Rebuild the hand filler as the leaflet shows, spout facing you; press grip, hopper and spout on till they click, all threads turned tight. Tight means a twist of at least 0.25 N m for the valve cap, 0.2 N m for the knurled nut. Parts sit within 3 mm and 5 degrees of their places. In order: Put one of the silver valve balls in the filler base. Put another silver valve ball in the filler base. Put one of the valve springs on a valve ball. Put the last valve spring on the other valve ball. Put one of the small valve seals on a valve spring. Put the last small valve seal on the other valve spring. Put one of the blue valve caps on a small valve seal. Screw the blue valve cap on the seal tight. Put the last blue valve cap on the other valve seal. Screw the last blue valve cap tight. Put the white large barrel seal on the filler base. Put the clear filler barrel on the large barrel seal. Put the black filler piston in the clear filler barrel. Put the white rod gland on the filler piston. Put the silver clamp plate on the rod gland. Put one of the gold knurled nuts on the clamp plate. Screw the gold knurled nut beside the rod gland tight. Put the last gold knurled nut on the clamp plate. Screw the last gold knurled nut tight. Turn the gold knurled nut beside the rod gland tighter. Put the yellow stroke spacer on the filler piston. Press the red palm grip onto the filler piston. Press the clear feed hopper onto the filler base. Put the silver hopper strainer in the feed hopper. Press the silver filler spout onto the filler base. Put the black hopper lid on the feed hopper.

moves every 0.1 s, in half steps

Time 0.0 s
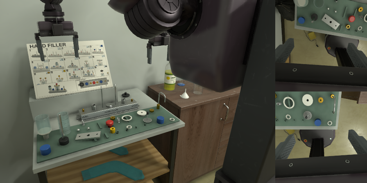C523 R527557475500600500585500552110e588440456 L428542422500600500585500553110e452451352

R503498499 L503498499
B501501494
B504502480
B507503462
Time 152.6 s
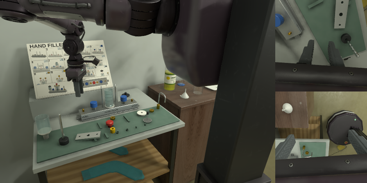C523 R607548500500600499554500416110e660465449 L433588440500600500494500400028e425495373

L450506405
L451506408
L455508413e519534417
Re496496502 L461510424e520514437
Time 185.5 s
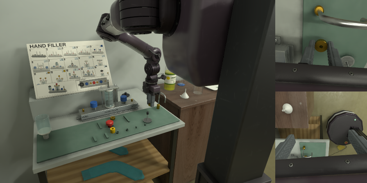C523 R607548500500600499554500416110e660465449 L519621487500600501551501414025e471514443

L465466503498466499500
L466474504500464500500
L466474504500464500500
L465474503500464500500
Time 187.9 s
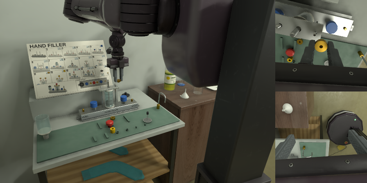C523 R607548500500600499554500416110e660466449 L473589494500600500581500558025e447497428

L473494501500472500500
L481502500500482500500
L491510499500490500500
L497508498
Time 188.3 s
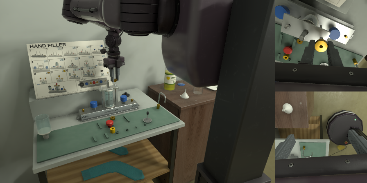C523 R607548500500600499554500416110e660466449 L469589494500600500571500570025e446498427

L499502497
hold
hold
L499506497
L499512497
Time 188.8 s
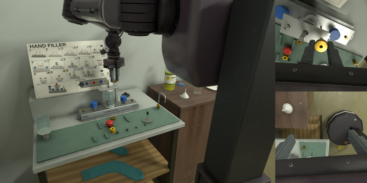C523 R607548500500600499554500416110e660466449 L469590494500600500571500570025e446499427

L499516497
L499514497
L499514497
L499514497
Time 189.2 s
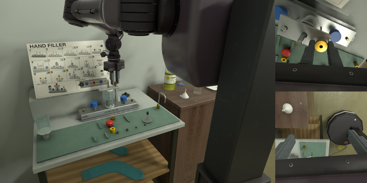C523 R607548500500600499554500416110e660466449 L469594494500600500571500570025e447501428

L499508497
hold
hold
L499500497502546501500
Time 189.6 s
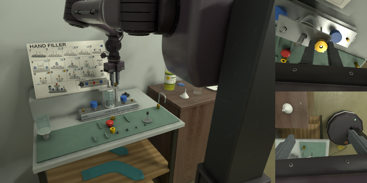C523 R607548500500600499554500416110e660466449 L469595494500600500571500570025e447501428

L499500497502592501500e507478507
L499500497500608500500
L501500498500610500500
L501500498500610500500e516480513
